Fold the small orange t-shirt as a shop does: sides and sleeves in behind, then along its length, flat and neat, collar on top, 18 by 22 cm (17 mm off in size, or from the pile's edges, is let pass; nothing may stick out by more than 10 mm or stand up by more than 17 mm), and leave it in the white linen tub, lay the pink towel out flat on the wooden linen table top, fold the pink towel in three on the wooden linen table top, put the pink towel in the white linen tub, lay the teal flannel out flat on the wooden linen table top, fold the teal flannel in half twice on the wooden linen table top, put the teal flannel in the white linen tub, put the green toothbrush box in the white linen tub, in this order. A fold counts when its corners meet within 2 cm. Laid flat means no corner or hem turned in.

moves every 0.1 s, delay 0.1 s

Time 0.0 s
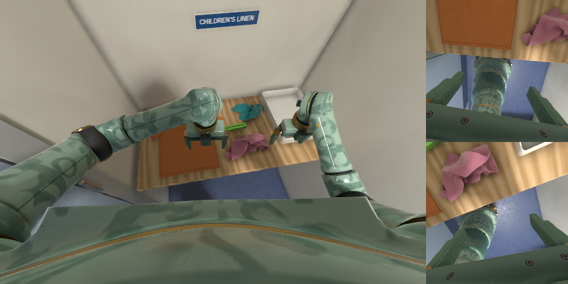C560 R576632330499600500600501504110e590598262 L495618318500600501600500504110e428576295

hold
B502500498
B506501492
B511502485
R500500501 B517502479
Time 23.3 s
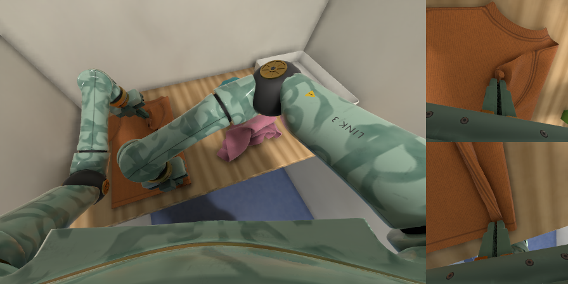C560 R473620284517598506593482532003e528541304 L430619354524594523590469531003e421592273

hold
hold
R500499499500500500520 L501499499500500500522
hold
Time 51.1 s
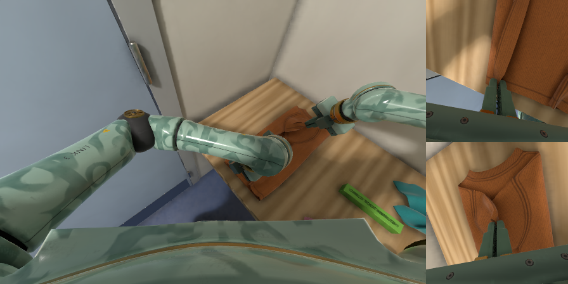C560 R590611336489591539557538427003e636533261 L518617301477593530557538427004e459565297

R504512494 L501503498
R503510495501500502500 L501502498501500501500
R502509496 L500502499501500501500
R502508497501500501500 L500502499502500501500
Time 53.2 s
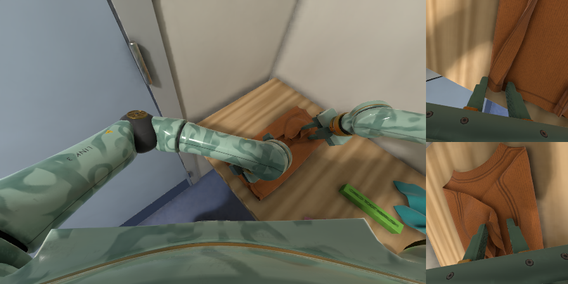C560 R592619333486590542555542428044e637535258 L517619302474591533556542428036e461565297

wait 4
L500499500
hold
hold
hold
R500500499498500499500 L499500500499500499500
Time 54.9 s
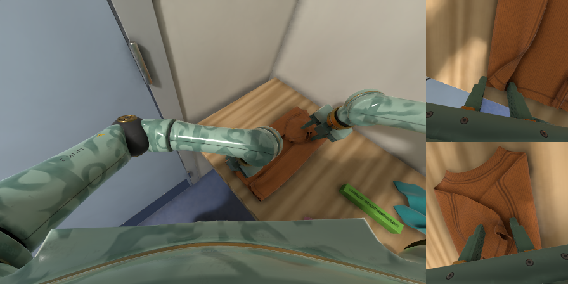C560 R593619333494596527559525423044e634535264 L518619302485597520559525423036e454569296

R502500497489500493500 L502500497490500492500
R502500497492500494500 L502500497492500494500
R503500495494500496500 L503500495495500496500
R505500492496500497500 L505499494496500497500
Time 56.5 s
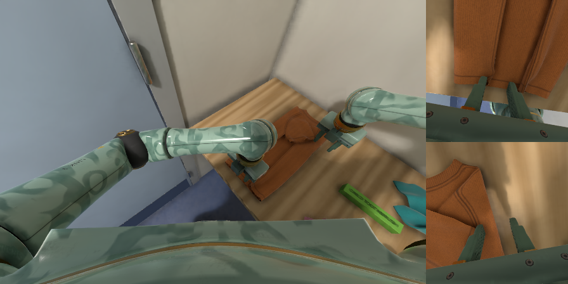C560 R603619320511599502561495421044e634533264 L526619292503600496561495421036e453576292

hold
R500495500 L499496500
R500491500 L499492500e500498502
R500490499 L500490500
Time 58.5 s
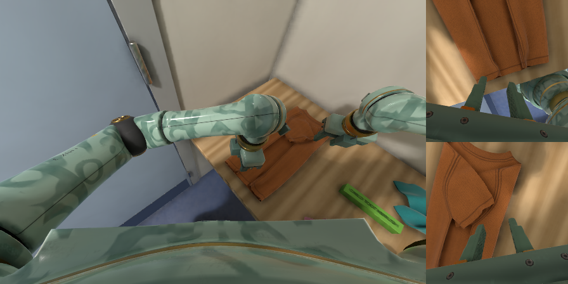C560 R594606316508597525595501468041e638532253 L524605297501600499507499400036e453568297

R488499495503491499500 L497498506501509500500
R490499495502492499500 L498499505501508501500e500503498
R491499495501493499495 L498499504501507501500
R491499496501493500500 L499499503500506500500
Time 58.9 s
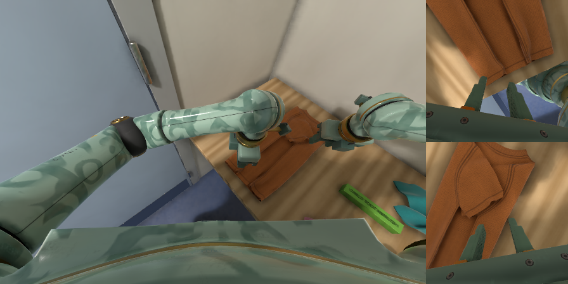C560 R589605314506596529598500481041e638532252 L523604299500600500493500400036e453569296

R492499497502494500500 L499500503500505500500e498497502
R496499498 L499500502
hold
R500500499
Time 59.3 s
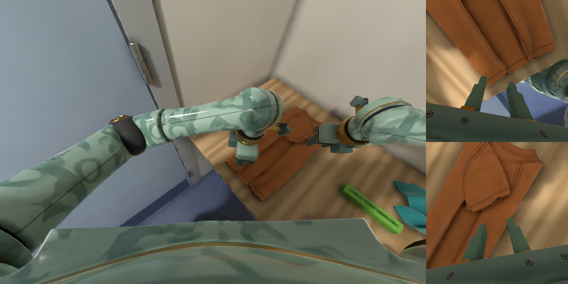C560 R586605313504595531599500487036e638532252 L522604301500600500488500401036e453568297

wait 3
R499499500
R499499501 L499500500
R498499503500499500500 L498500501 B499500498
R497500504 L497499501 B498500496
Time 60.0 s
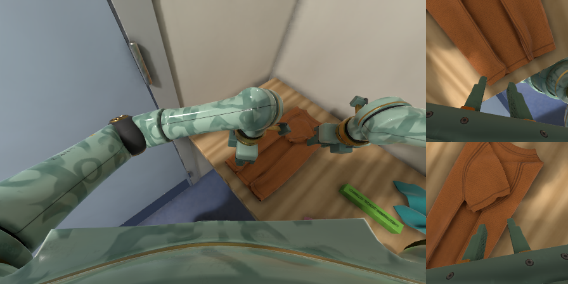C560 R586605313504595531599500487036e638532252 L522604301500600500488500401036e453568297

R497500504500499500500 L497499502500499500500 B498500495
R496499505500499500500 L497500503500498500500 B498501494
R494499507500498500500 L495500504500498500500 B498501492
R494499508500498500500e497497511 L494499504500498500500 B497500491
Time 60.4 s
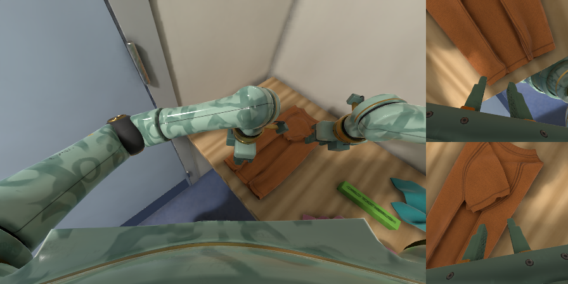C560 R585605315503595531599500489036e638532255 L521604302500600500489500401036e451568297

R494500509500498500500e496496513 L494499504501498500500 B497500490
R493500509500498500500 L494500504501498500500 B496501489
R490500510500497500500 L493500505500498500500 B496501488
R490499511500497500500 L491500505500497500500 B495501487
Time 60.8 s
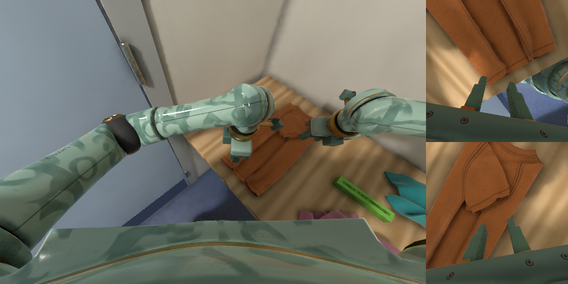C560 R582606319502595531600500492036e636531260 L518604304500600500492500400036e449568297

R490499513500497500500 L491499506500497500500 B495501486
R489499513500497500500 L491499506500497500500 B495501484
R487499514500497500500 L490500507500497500500 B494501483
R487499515501497500500 L490500507500496500500 B494501483
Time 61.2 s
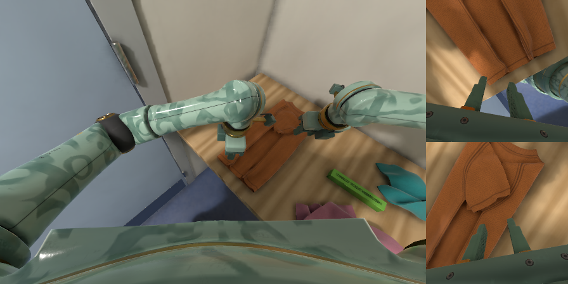C560 R577605325501595530600500497036e633531267 L515604306500600500496500400036e445568298

R487499515501496500500 L489499507500496500500 B494501482
R486499516500496500500 L488499508500496500500 B493502481
R484499516500496500500 L487500508500496500500e489503499 B493502480
R482499516500496500500e488495520 L486500507500496500500 B493501479
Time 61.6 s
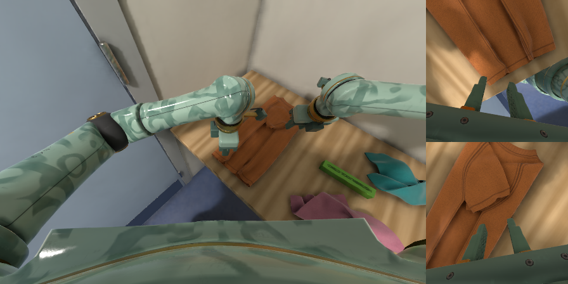C560 R572605331500595531600500502036e629531275 L510604310500600500502500400036e441567298

R483500517500496500500 L486500507500496500500 B493501478
R483499518501495500500 L486499508500496500500 B493502478
R481499517501495500500 L485500508500495500500 B492502478
R480499516500495500500 L484500507500495500500 B492501477
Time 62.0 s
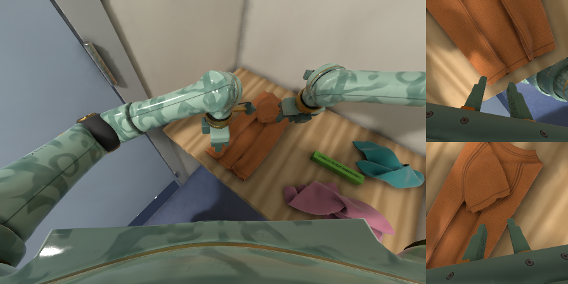C560 R564605339498595531600500508036e623530284 L504604313500600500508500400036e435568298

R480499517500495500500 L485500507500495501500 B492501476
R480499518500495501500 L485499507500495501500 B492502476
R478499517500495501500 L483500507500495500500 B491502476
R477499516501495500500 L482499507500496500500e486502495 B491502475
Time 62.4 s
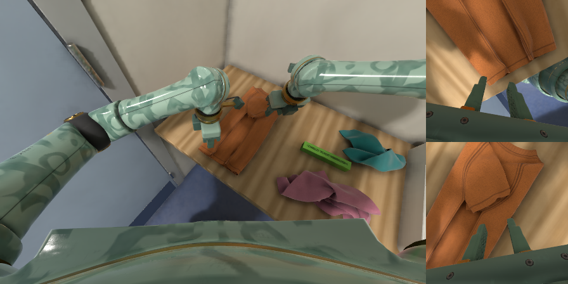C560 R555605346495595530599500516036e615530291 L497604316500600500516500401036e429567298

R478499516501495500500 L483499506500495500500 B492502475
R478499516500495500500 L483500506500495500500 B492502475
R476500516500495500500 L483501507500495500500 B491501475
R476499515501495500500 L482500506500495500500 B491501475
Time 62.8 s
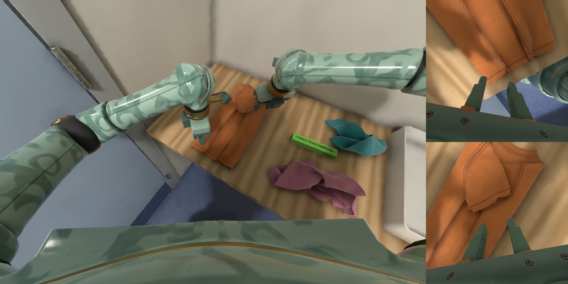C560 R545605354493595530597500523036e607531298 L490604319500600500523500403036e423567296

R477498515501495500500 L483499504500495500500 B491502475
R476499514500495500500 L483499504500495500500 B492502475
R475500513500495500500 L482500505500495500500 B492502475
R476499514501495500500 L482500505500495500500e487501495 B492502475
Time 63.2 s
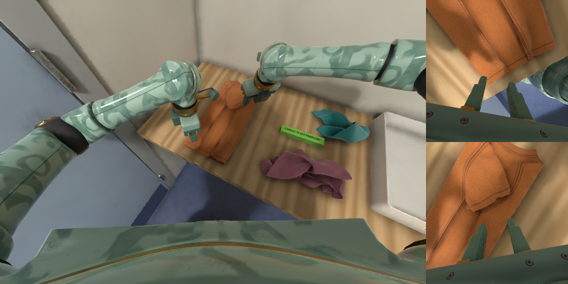C560 R535605360491595529595500531036e597532304 L482604322500600500530500405036e417567294

R476499513501496501500 L483499503500495500500e488502495 B492502476
R476499511500496500500 L483499503500495501500 B492501476
R476499511500495500500 L483500503500496501500 B492501477
R477499511501495500500 L484500503500496500500 B492502477
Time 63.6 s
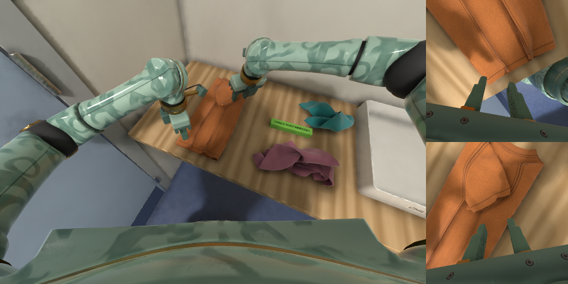C560 R525605365489595528593500537036e588534308 L475604323500600500538500407036e412566292

R477499510501496500500 L484500502500495500500 B492502478
R477499509500496500500 L484499502500495500500 B492501479
R479499508500496500500e477501504 L484499502500496500500 B493501479
R480499508501496500500e478501503 L486500501500496500500 B493501479
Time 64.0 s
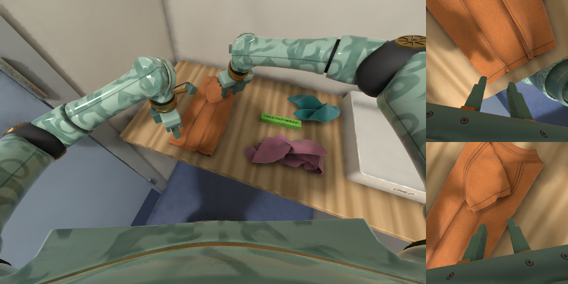C560 R514605370487595527590500543036e577536311 L468604325500600500544500410036e407565290

R479499507501496501500e479502503 L486500501500496500500 B493501480
R480500506500496501500 L486500500500497500500 B494502482
R482499506500496500500 L487499501500497500500 B494502483
R482499506500497500500 L488500501500497500500 B494501483
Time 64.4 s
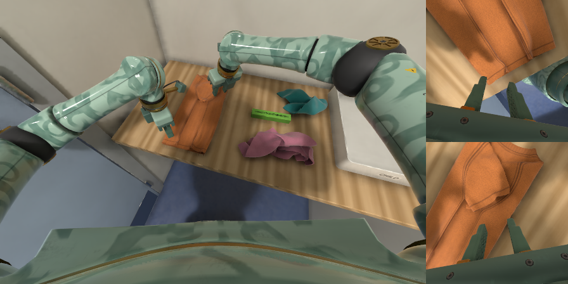C560 R505605373485595527587500549036e567537312 L461604325500600500549500413036e402565287

R483499505501497500500 L489499500500497500500 B495501484
R485499504501497500500 L490499500500497500500 B495501485
R485500504500497500500 L489500500500497500500e494502495 B495501487
R486500503500498500500 L491500499500497500500 B496501488
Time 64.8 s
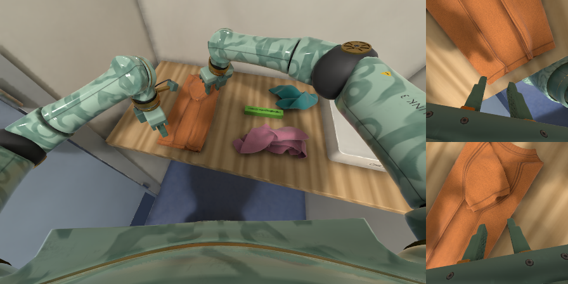C560 R498605376484595526585500553036e559538312 L456604326500600500553500415036e398564285

R488499503501498500500 L492499499500497500500 B496501488
R490499503501498500500 L493499500 B496500490
R491499502500498500500 L494500499500499501500 B497500491
R491499501 L494500499500498501500 B498501492
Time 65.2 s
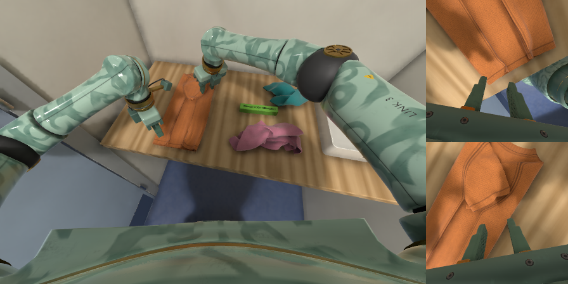C560 R493605377483595526583500556036e552539311 L453604325500600500556500417036e396564283

R493500502500499500500 L495500500 B498501493
R494500501 L496499500 B498500495
R496499500501499500500 L498499499500499500500 B498500496
R497499500 L499499499
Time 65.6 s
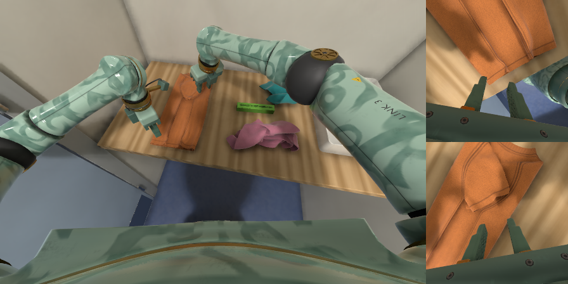C560 R490605378482595525582500557036e547540310 L451604325500600500557500418036e395564282

L499500500 B500500499
L499500500
hold
hold
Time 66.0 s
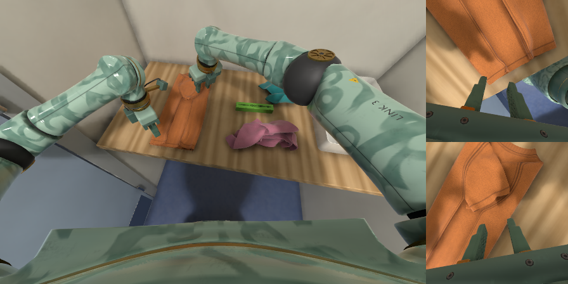C560 R489605378482595525582500558036e546540310 L450604325500600500558500418036e394564282

hold
hold
R499500492500498500500 L500500500500502500500
R497499484500495500500 L499499500500505500500
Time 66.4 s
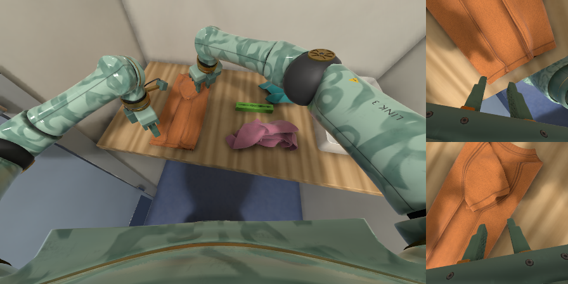C560 R489605378482595525582500558036e546540310 L450604325500600500558500418036e394564282

R496499479500494500500 L499499500500506500500
R496500478500494500500 L498500501501506500500
R495500476500493500500 L498501501501507500500
R495500473500491499500 L498500501501509500500
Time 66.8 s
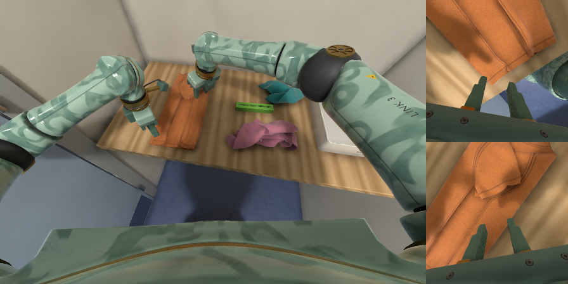C560 R487605369480595524576499565036e554539311 L449604326500600501550501413036e394564281

R494500470500490499500 L498501501500510500500
R494501468500489500500 L498502501500511500500
R493501466500488500500e512496501 L498502501501512500500
R493502465500487499500 L498503501501513500500
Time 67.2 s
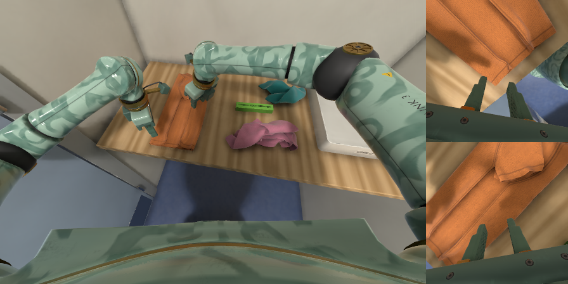C560 R485605356477595522565499576036e561539312 L448605327500600501536501407036e394565281

R493502465500486499500 L497504501501514500500
R493503465500485500500 L497505501501514500500
R493504467500485500500 L498505501501515500500e504510495
R493504469500484499500 L499506501501515501500
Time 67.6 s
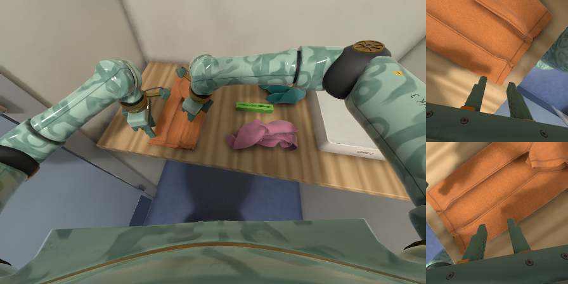C560 R482606341473595518548497588036e565538312 L447607327500600502515502401036e394568279

R494504472500484499500 L499506501501515501500
R496504476500485499500 L499506500501515500500
R497504480500486500500 L499506500501514500500
R497505484500488500500 L500507500501513500500
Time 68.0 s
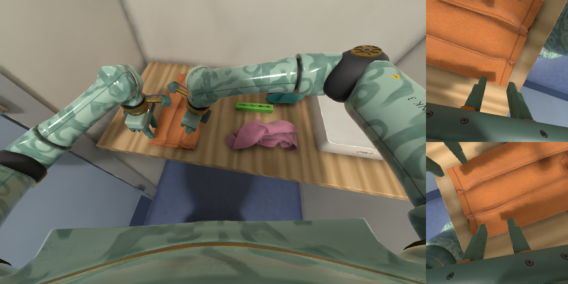C560 R480608330471595512527496596036e565540312 L447610328500600503493503400036e396572277

R497507487500492500500 L500507500501508500500
R497508489 L500508499500503500500
R497509492 L500508499
R498511494 L500508499
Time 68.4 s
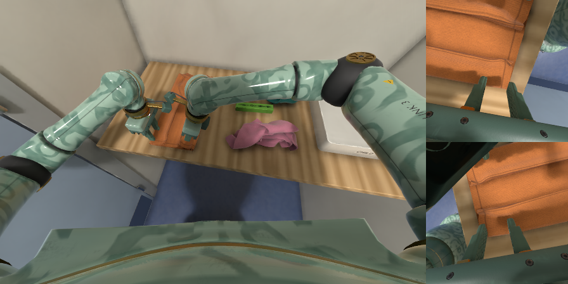C560 R478612324470595509517496598036e565542311 L447613328501600503482503402036e397575276

R498511495 L500508500e504508496
R498510497 L500507500
R498509497 L500506500
R499508497 L501506499
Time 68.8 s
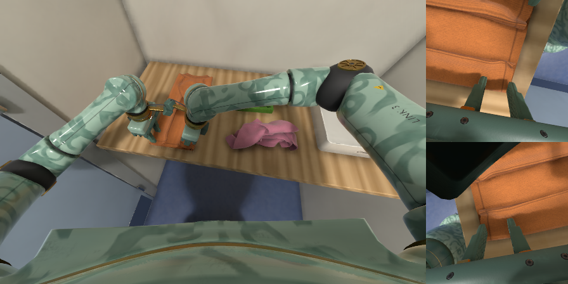C560 R477616323470595509517496598036e564545311 L446617328500600503483503402036e398577274

hold
R500501500
hold
hold
R500502499 L499502499
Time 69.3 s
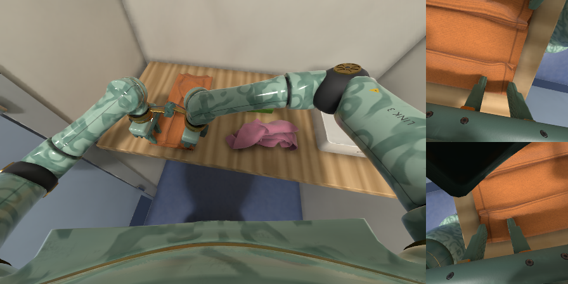C560 R477618322470595509517496598036e564547311 L447618328500600503483503402036e399578273

R500504498 L499504499
R500505498 L500505499
R501505498 L500505499
R501506498 L499505499
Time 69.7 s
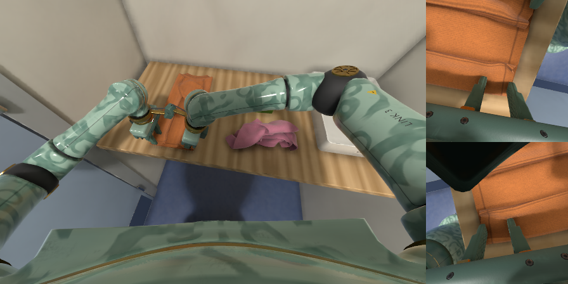C560 R477620322470595509517496598036e564548310 L447620327500600503483503402036e399579273

R500505498 L499505499
R500503499
R500503499
hold
hold
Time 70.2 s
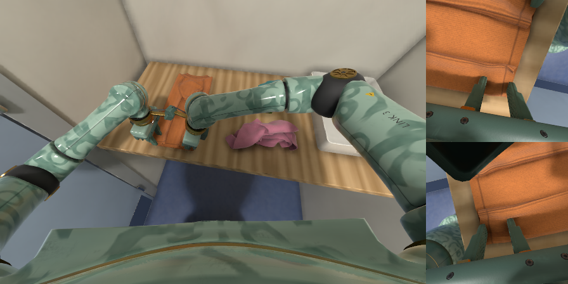C560 R477621322470595509517496598036e563549310 L446621327500600503483503402036e399580272

R500502500500500499495 L500502500500500500495
R501502501500500499490 L500502501500500500490
R501502502 L500502502
R501502504500500500495 L500502503500500500495
R501502504 L501501503
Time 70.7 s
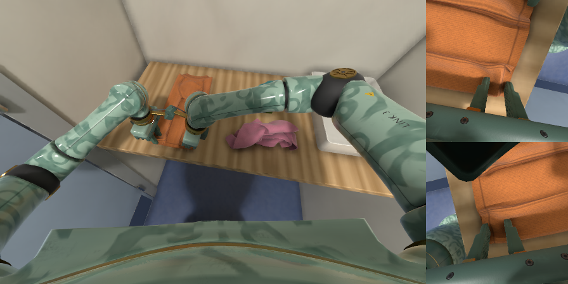C560 R477621322470595509517497598026e563549311 L446621328501600503483503402026e399580273

R501502504501500500495 L501501503501500500495
L501502503
R501501503500500499495 L500501503500500500495
R501502504 L500501503
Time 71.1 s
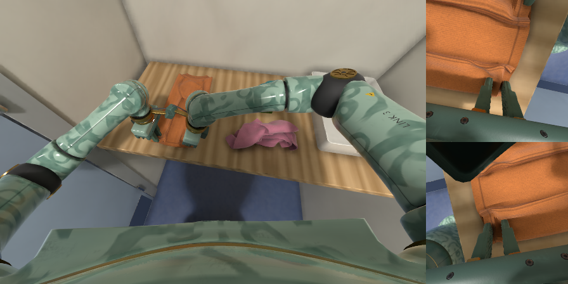C560 R477621323470595509517497598017e564549310 L447621329500600503483504402018e400580273

R501502504501500500496 L501501503500500500496
R501501503 L501501503
hold
R501501502
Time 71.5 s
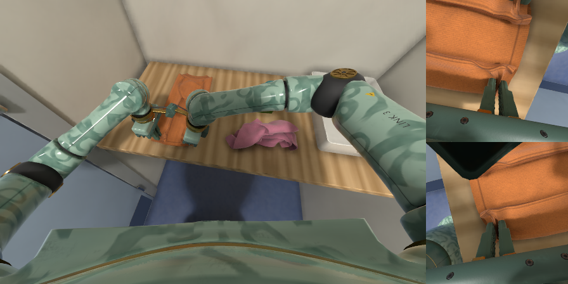C560 R478621324470595509517496598008e564549310 L447621330500600503483503402008e401580274

R501501502500500499495 L500501501501500500495
hold
R500501500500500500500 L500501500500500500500
hold
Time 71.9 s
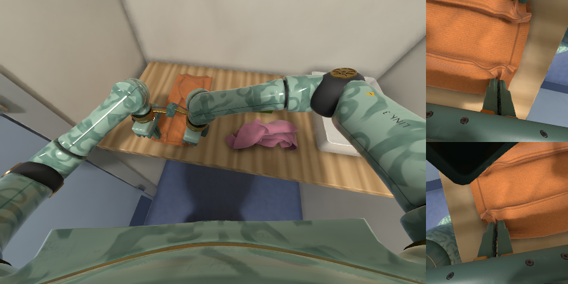C560 R478621324470595509517497598004e563549310 L447621330501600504483504402003e401580274

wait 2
R501499502501500500500 L501498502501500500500
R501496505 L501495505
R502492508502500499500 L501491507502500500500
R502488509503500499500 L502488508503500499500
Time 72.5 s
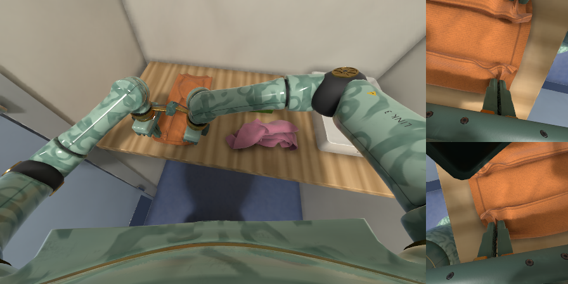C560 R478620326470595510517495598004e564548310 L447620332501600505483505402002e401579274

R502486509504500499500 L502486510504500499500
R502485510504500499500 L502485511504500499500
R502486511504500499500 L502485511504500499500e504498505
R501487510504500500500 L502486510504500500500
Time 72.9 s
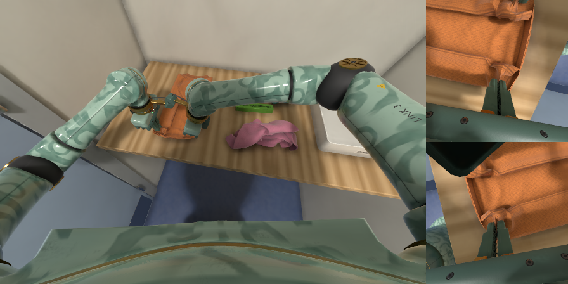C560 R479614330472595515517490598004e564545311 L448614336502599510483510402002e401577277

R501489507503500500500 L502490507503500500500
R501492505 L502493505
R501496503501500500500 L501496503
L500498501
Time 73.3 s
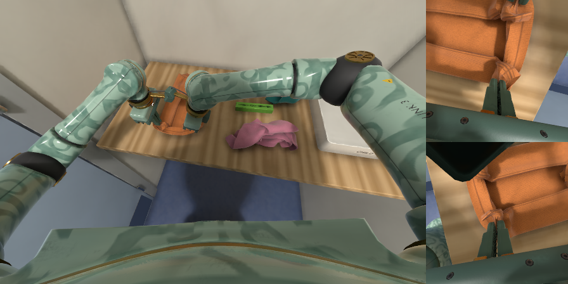C560 R479610333472594518517487598004e565542312 L449610339502599513483513402002e403577279

hold
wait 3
R501500499
hold
hold
